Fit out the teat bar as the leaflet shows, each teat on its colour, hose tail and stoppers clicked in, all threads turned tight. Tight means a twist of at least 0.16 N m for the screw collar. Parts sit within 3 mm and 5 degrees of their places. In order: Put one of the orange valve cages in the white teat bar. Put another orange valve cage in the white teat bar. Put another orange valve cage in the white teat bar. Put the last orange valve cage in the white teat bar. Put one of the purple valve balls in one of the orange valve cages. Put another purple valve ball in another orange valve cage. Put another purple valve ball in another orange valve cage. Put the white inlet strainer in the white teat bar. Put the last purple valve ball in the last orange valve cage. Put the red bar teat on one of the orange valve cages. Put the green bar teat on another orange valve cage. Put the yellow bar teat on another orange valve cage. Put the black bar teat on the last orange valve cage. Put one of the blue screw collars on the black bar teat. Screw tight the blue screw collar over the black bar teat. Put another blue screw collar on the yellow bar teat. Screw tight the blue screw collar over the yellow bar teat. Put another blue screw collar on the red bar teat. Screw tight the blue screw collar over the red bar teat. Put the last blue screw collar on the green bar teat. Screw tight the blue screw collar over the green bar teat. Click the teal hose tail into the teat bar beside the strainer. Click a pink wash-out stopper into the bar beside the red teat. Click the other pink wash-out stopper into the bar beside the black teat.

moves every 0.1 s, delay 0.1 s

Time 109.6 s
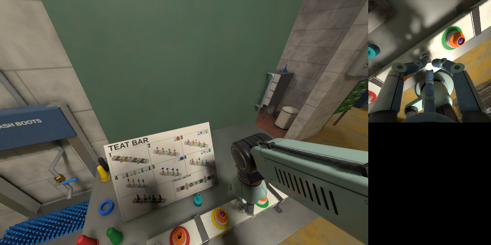C534 R550616300521598502575485435014t500485646i513507646m487508646e550513223

R500507500
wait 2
R500500500
hold
Rt500506497i492496496m508496496
Rt500502499i497498499m503499499
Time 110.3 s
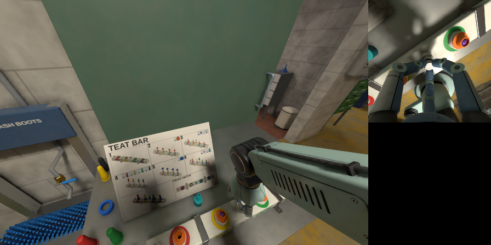C534 R550617300521598502575486435014t500485646i513507646m487508646e549513224

R500501500t500499500i501500500m499501500
Rt500497500i503501500m497502500
R500499500t500495500i504502500m496502500
R500493500t500491500i508505500m493504500
R498485501t500494500
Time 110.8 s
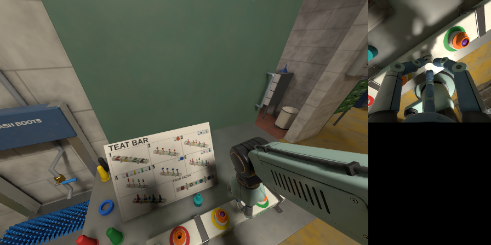C534 R550615300521598502575486435029t500477646i519510647m481511646e550513224

R492475507500498500500i504503500m496502500
R485468514499497501500
R477468521498495504500
R470469527498493507500
R465469530498492509500
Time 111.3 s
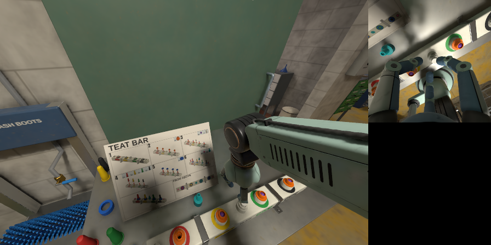C534 R539599311514599502581490443034t500475646i522512647m478512647e552512227

R464471530498492510500
R463470530498492511500
R465470528499492509500
R463468528500492505500
R464469527500492502500
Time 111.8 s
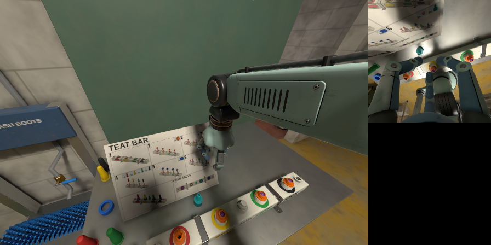C534 R520584325500600500589500455034t500475646i522512647m478512647e549511243

R464470529500492501500
R463471531500492500500
R464475533500492500500
R464477537500492500500
R464482539500493501500
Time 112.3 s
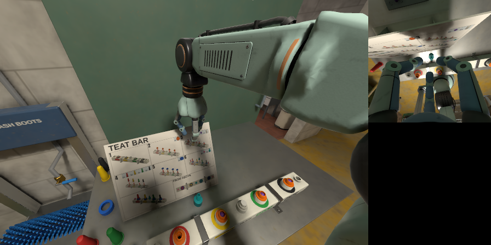C534 R498567344500600499595499470034t500475646i522512647m478512647e540514265

R464489539500494501500
R463496540501493500500
R462505540501493500500
R463517537500493500500
R465529532500493500500
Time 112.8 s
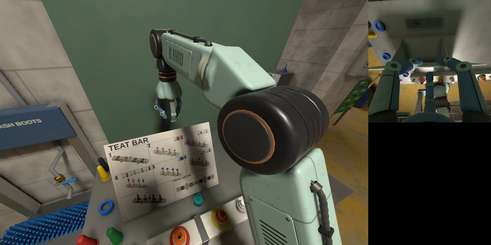C534 R480568362500600499598500482034t500475646i522512647m478512647e524529291

R469539525501493501500
R474545518501493501500
R478549512501494500500
R480553509501495500500
R484553506500496501500
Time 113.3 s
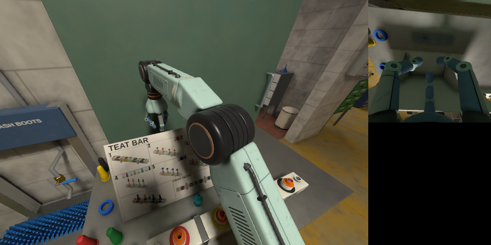C534 R466593371500600500600500493034t500475646i522512647m478512647e515539300

R487554503500496501500
R489554502501496500500
R491553501501497500500
R494546500
R497540500500499501500
